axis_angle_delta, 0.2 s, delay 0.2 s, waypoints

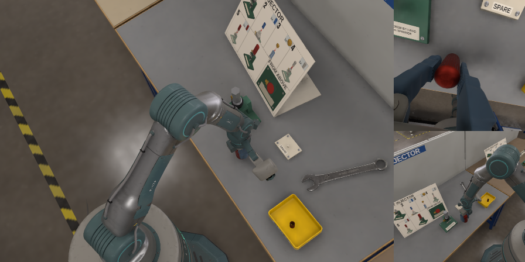R 457 228 47, 0 0 -100, 18 -98 0, 38. Base. Camera 347 -415 1680, -1 43 -90, 94 -31 -16

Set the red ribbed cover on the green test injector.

position: 0.1 0.4 3.1; rotation: -0.71 -0.68 -0.20 0.4; gripper: 2.9
base: 0.0 0.0 0.0
